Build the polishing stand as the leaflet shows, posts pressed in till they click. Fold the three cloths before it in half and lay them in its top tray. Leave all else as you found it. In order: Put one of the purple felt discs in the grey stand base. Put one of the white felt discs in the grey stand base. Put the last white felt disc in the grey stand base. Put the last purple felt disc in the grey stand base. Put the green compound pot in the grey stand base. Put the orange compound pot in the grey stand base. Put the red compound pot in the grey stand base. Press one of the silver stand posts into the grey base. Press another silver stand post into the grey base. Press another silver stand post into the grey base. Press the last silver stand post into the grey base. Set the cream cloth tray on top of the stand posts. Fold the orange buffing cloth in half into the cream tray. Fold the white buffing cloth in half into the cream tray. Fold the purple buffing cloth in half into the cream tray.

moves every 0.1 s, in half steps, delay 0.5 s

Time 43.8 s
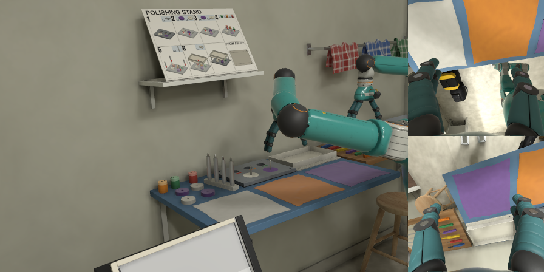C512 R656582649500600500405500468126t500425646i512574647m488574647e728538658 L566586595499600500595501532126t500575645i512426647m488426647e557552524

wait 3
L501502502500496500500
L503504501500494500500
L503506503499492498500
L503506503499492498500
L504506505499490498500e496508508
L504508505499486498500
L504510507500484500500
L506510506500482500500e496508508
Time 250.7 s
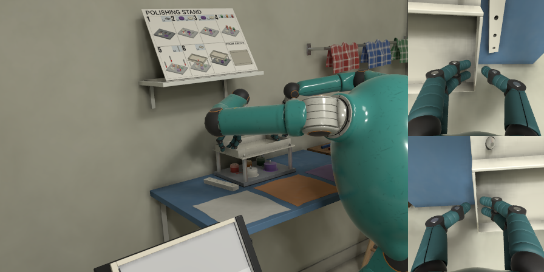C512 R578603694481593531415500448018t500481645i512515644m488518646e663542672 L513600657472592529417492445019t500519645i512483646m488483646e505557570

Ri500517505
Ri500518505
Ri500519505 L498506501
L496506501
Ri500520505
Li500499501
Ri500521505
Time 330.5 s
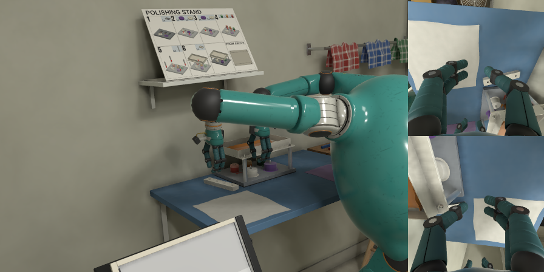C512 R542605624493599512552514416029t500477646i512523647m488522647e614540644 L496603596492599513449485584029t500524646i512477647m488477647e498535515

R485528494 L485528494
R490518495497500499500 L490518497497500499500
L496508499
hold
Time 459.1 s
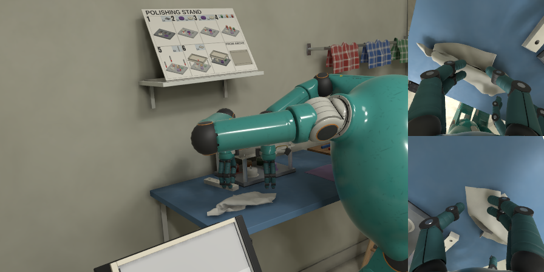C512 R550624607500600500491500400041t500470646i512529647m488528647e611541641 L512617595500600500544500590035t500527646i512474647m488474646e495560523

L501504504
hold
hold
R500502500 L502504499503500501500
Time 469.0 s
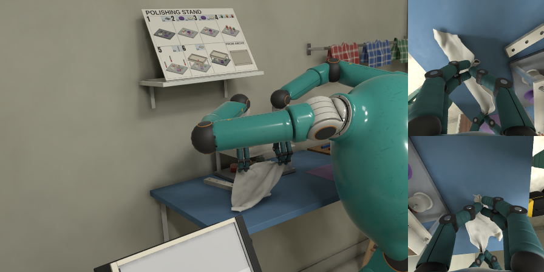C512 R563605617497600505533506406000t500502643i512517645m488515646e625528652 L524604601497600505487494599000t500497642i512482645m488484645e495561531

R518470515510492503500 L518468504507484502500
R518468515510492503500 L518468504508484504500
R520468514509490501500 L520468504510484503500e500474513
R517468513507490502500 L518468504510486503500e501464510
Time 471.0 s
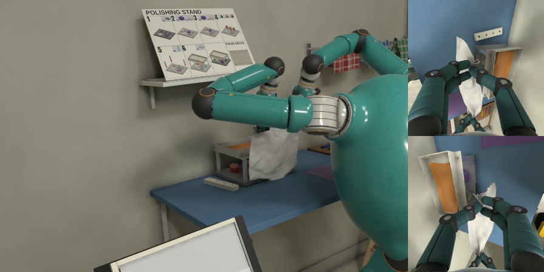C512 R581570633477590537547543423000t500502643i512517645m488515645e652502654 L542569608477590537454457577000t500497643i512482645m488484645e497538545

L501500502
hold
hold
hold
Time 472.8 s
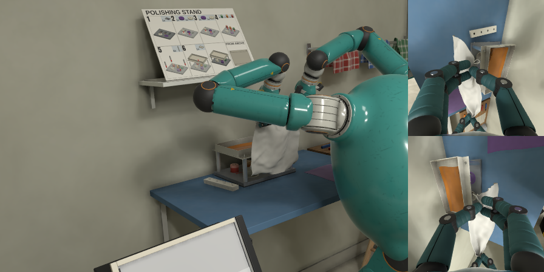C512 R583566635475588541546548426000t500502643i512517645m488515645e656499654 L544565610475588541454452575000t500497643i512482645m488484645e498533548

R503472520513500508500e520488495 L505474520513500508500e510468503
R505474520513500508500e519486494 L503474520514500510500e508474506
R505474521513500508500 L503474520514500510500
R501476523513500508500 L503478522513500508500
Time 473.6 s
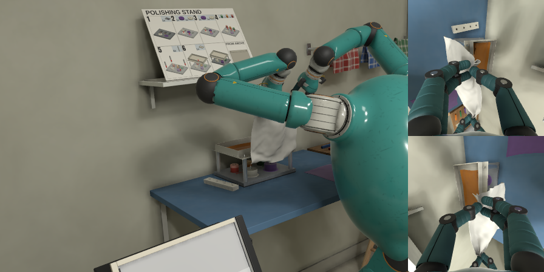C512 R584557642467577554541564434000t500502643i512517645m488515645e663496653 L545556617466577555460436566000t500497643i512482645m488484645e501527552

R498478524514500510500 L498478524514500510500
R498478526514500510500 L498478526515500507500
R496478525514500510500t500505498i500497499m500495499 L496480527515500507500
R496480525513500508500 L496480527514500510500
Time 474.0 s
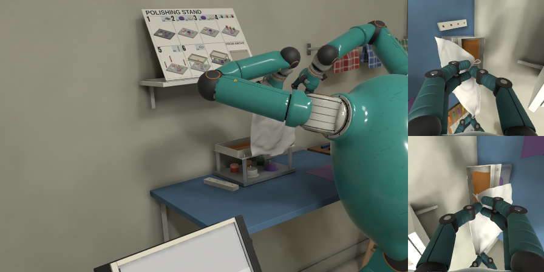C512 R585551647462569562536573442000t500502643i512517645m488515645e666495653 L545550622462569562464427559000t500497643i512482645m488484645e502526555

R496480527515500507500 L496480525514500510500
R496482527516500509500i500496499m500494498 L496482525516500509500
R494486525516500509500t500505497 L494486527516500509500
R493490523516500509500 L494490525516500509500
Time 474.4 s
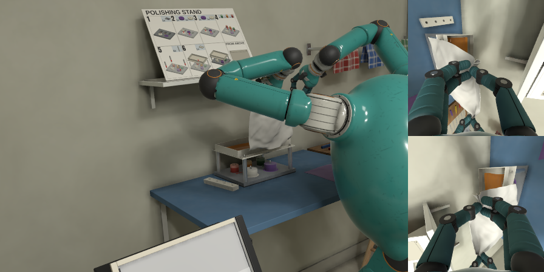C512 R584546653457559568531581450000t500502643i512517645m488515645e669495653 L545545628458559569469419550000t500497643i512482645m488484645e503525558

R493494523516500509500 L493494523516500509500
R491496524514500510500 L493496522516500509500
R491496524515500512500 L493498523516500509500
R491498522517500511500e493506504 L493498522516500509500i500504499
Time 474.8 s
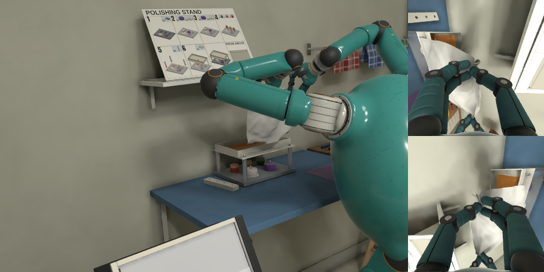C512 R583542659454549574526587459000t500503643i512517645m488515646e671495654 L544541634454548575475412541000t500497643i512483645m488484645e504526561

R492500520516500509500 L491500522516500509500
R490500520515500507500 L489500523516500509500
R489502523513500508500 L489502525513500508500t500495498m500504499e499508503
R489502523511500507500 L491504522511500507500
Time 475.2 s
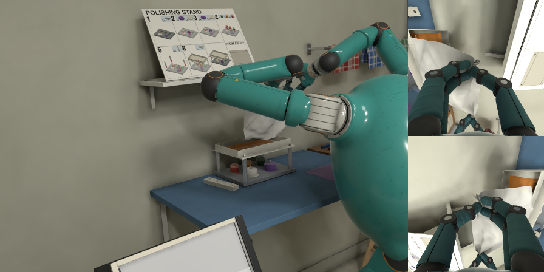C512 R582540664451537579519593469000t500502643i512516645m488515646e671497655 L543539639451536579481407531000t500497643i512483645m488484645e504528562

R491504518508500506500 L491502516508500506500
R494504513506500504500 L493504511506500504500
R496502508505500502500 L494502508505500502500
R498500505 Li500505499
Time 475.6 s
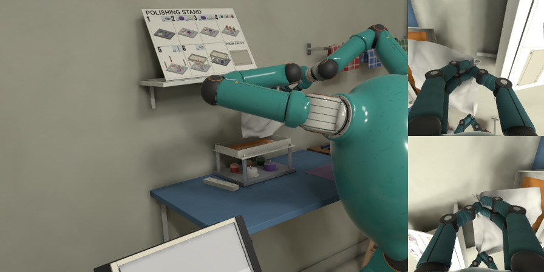C512 R580539669449524583513597480000t500502643i512516645m488515646e669499656 L541538644449523583488403520000t500497643i512483645m488485645e504531564

hold
hold
Lm500505499
hold
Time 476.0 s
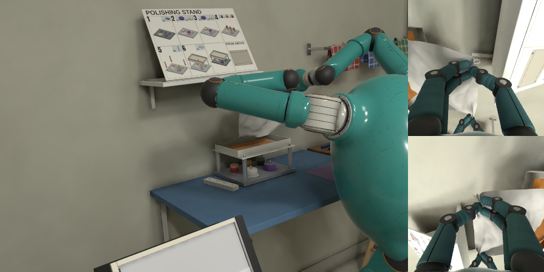C512 R578540673448516584509599486000t500502643i512516645m488515646e667502658 L539539648448516584492401513000t500496643i512482645m488484646e504533564

hold
hold
hold
hold
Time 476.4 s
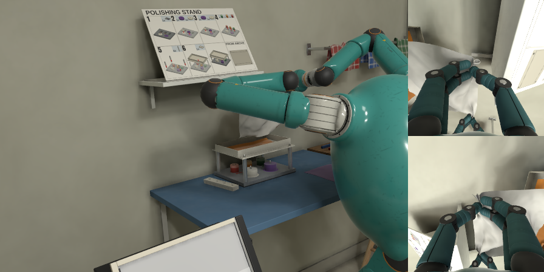C512 R578540674448515584508599488000t500502643i512516645m488515646e667502658 L538539648448514584492401512000t500496643i512483646m488484646e504533564

hold
hold
hold
hold
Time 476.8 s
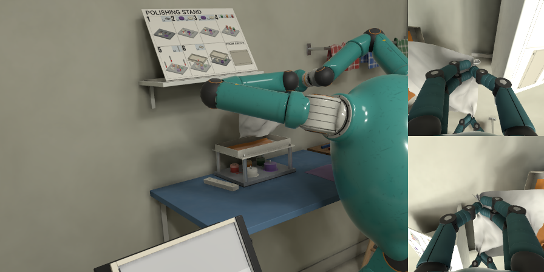C512 R578540674448515584508599488000t500502643i512516645m488515646e667502658 L538539648448514584492401512000t500497643i512483646m488485646e504533564

hold
hold
hold
hold
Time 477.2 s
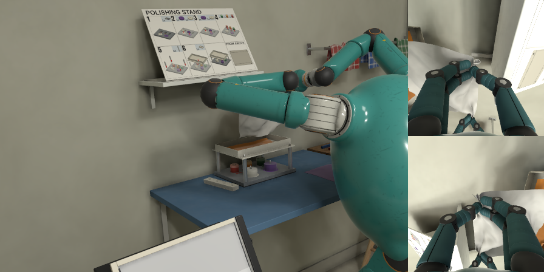C512 R578540674448515584508599488000t500502643i512516645m488515646e667502658 L538539648448514584492401512000t500497643i512483646m488485646e504533564

R502500495497500499500 L502500495497500499500
R505498490495500498500 L506498492495500498500
R509496484492500496500 L507496485492500494500
R512496479487500494500 L510496480487500494500
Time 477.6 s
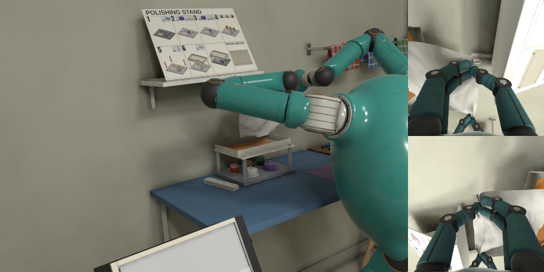C512 R578540674448515584508599488000t500502643i512516645m488515646e667502658 L538539648448514584492401512000t500497643i512483646m488485646e504533564

R514498474484500491500 L514498474484500491500
R516502471482500489500 L516500471483500489500
R514504472482500489500 L514504472482500489500
R512506475482500489500 L512506475482500489500
R511508477483500487500 L511508477481500487500
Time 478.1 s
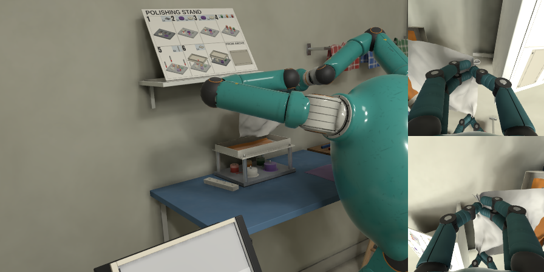C512 R579540672448518584510598484000t500502643i512516645m488515646e668501658 L539538647448518584490402516000t500497643i512483646m488485646e504532564

R510510480481500487500 L510510480481500487500
R508514480482500489500 L509514482482500489500e501488496
R507520485482500489500e502494495 L507520485482500489500
R505524490481500487500 L504522488481500487500
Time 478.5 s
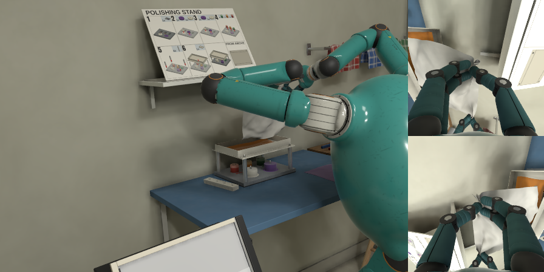C512 R582540666450532580517595472000t500502643i512516645m488515646e671498656 L542539641450532581483405527000t500497643i512483646m488485646e504529563

R502526493481500487500 L503524490481500487500
R501532496481500487500 L501532496482500489500
R499532496482500489500 L499534498482500489500
R497532499482500489500 L497534499482500489500
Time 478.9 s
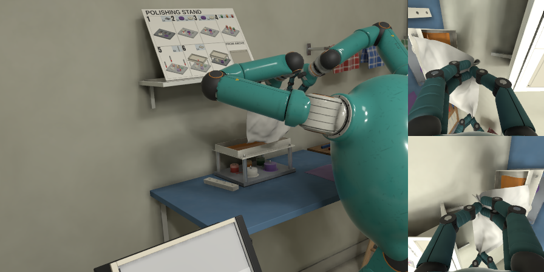C512 R584543661453547575524588460000t500502643i512516645m488515646e672497655 L545542636454547575476412540000t500497643i512483646m488485646e505526563

R497532499482500489500 L497532499482500489500
R499534498483500489500 L499534498481500487500
R499534498483500489500 L499534498481500487500
R498534501482500489500 L497534499482500489500
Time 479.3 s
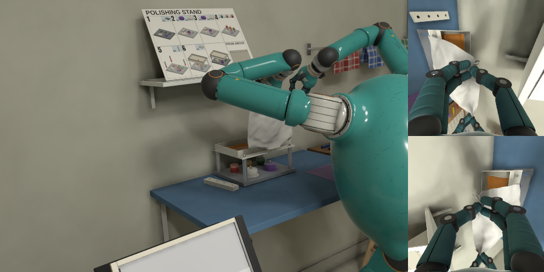C512 R585549659458561567532579448000t500503643i512516645m488515646e672497655 L545548634458560568468420551000t500497643i512483646m488485646e504527562

R497534499482500489500 L498534501483500489500
R497536499481500487500 L498536501483500489500
R497538499481500487500 L497538499482500489500
R498542501482500489500e490516508 L497542499482500489500
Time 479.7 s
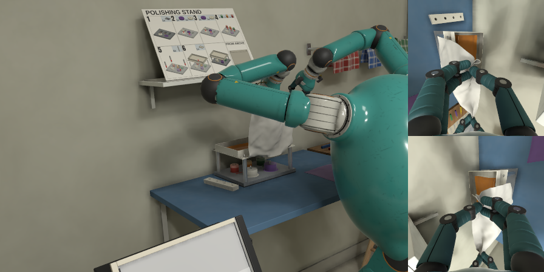C512 R584556658464572558538569438000t500503643i512516645m488515646e670500657 L545555633464573559462431562000t500497643i512483646m488485646e504530563

R499544503482500489500 L498542501482500489500
R498544501483500489500 L498544501482500489500
R497542499483500489500 L498542501483500489500e498514501
R501542496482500489500 L501544496483500489500
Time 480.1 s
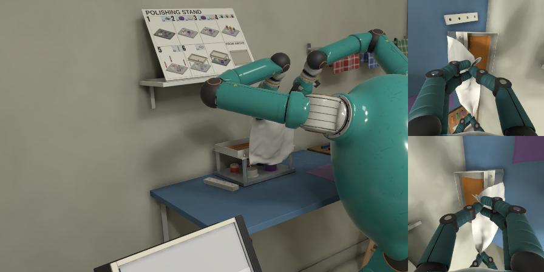C512 R584564658470583548543556429000t500503643i512516645m488514646e668503659 L545563633471582548457443570000t500497643i512483646m488485646e503533564

R502542493482500491500 L501542491483500489500
R506542487487500492500 L506542487487500492500
R509540484491500492500 L507540483490500495500
R510538480492500494500 L509538478492500494500
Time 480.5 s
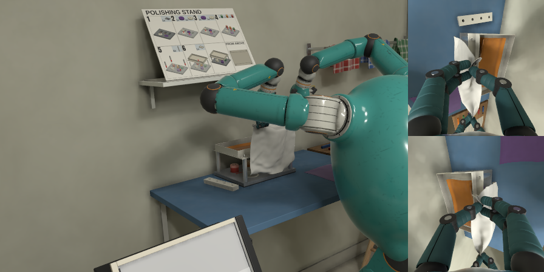C512 R584574658477590536547543423000t500503643i512516645m488514646e666508662 L545572633477590536453457577000t500497643i512483646m488485646e503538565

R511538477492500494500 L509536476492500494500
R511536475492500494500e492508503 L511536475492500494500
R512536475492500496500 L511536475492500494500
R514534474492500496500 L512534475492500496500
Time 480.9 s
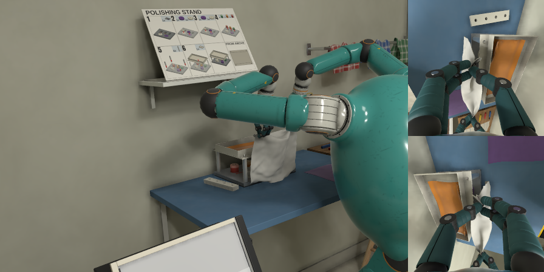C512 R585584655485596524550528418000t500503643i512516645m488514646e662514664 L546583631485596525450471582000t500497643i512483646m488485646e503543565

R514534474492500496500 L514534472492500496500
R514532474495500498500 L516534471
R516532471495500498500 L514532472495500498500
R516532471495500498500 L514530472495500498500
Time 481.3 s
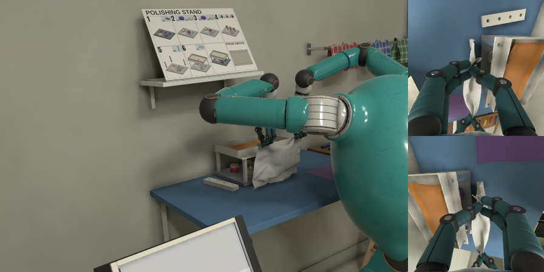C512 R587591651488598519551522417000t500503643i512516645m488514646e661516665 L547590626488597519449477583000t500497643i512483646m488485646e502546564

R516532471495500498500 L516532471494500496500
R514532474494500496500 L516532471494500496500
R516532471 L514532472495500498500
R516534471495500498500 L515532470495500498500
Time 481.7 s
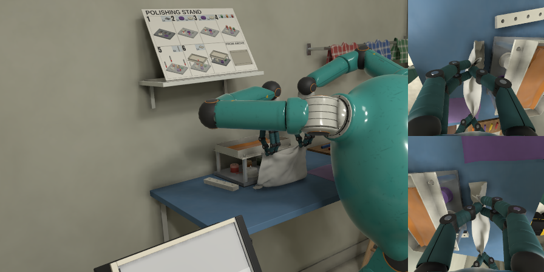C512 R590599645491599514551517416000t500503643i512516645m488514646e660519666 L551598620491599515448483584000t500497643i512483646m488485646e501549562

R516532471495500498500e490512501 L515532470495500498500
R516532471494500496500 L515532470494500496500
R516530471 L516530471
R518532471495500498500 L515530470497500497500
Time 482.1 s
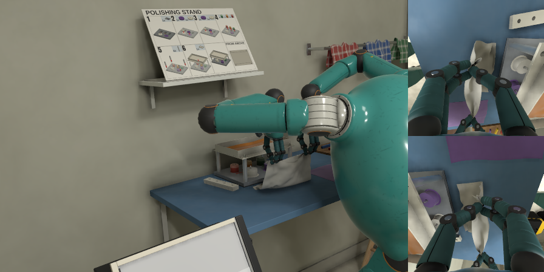C512 R593606639493599510551513415000t500503643i512516645m488514646e658523667 L554604614493599511448487584000t500497643i512483646m488485646e500553561

R518528471 L518530471497500497500
R517528469497500497500 L517530469495500498500
R519530468497500497500 L517528469e499514498
R519530470495498498500 L517528469497500497500e501512496
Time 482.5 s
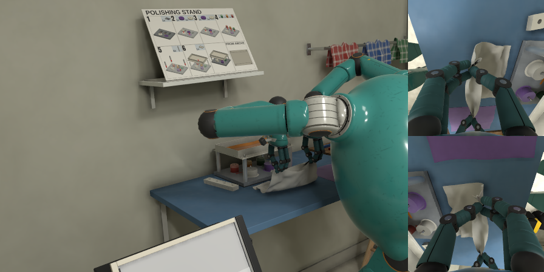C512 R597614632496600507552508415000t500503643i512516645m488514646e655527667 L557612606496600507448492585000t500497643i512483646m488485646e500558559

R519528470 L517528469497500497500
R518526471497500499500 L518526471497500497500
R516528471497502497500 L517528469495500498500
R513522477 L512522475e504528494
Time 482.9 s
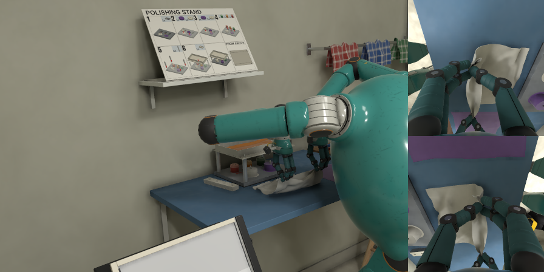C512 R600619626497600504552505415000t500503643i512516645m488514646e653530668 L561618601498600504448495585000t500497643i512483646m488485646e500561558

R513516481497500499500 L511518482e506538492
R508512487 L509512489e512564485
R504508492 L504508492497500499500e518580479
R501504497498500501500 Le513556483
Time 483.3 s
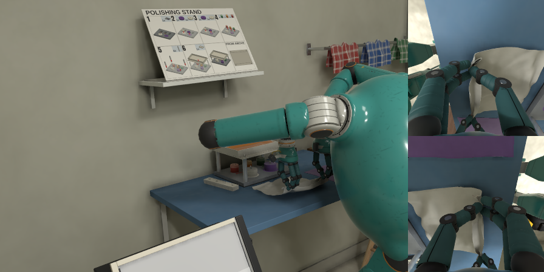C512 R604625619498600502552502415000t500503643i512516645m488514646e650535668 L564624594499600502448498585000t500497643i512483646m488485646e500565556

hold
R500500500
hold
hold
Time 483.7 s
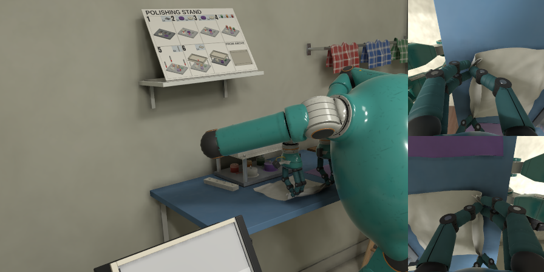C512 R607629615500600500552500415000t500503643i512516645m488514646e648538668 L567628590500600501448499585000t500497643i512483646m488485646e501574554

R499496503 L499496503503500501500
R496490508502500499500 L498492507
R492484513e501478497 L494486513
R489480517503500501500 L489480518503500501500
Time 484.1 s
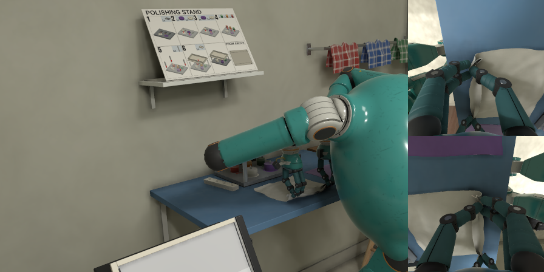C512 R607630615499600499552500415000t500503643i512516645m488514646e648539668 L567629589500600499448501585000t500497643i512483646m488485646e503581552

R486474522 L487472523
R483470525504498501500 L486468526503500501500
R484468527504498501500 L486468526503500503500
R483468525505500502500 L486468526505500502500
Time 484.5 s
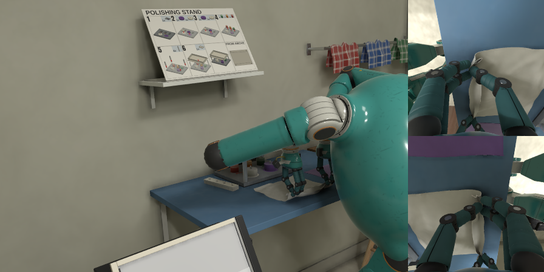C512 R606628616500600500552500415000t500503643i512516645m488514646e648536667 L566627591500600501448499585000t500497643i512483646m488485646e503580553

R485468524505500502500 L488468525505500502500
R488468525505500502500 L486468526506500504500e496460512
R486466526506500504500 L486468526506500504500e493448511
R483466525506500504500 L486466526506500504500e492456509
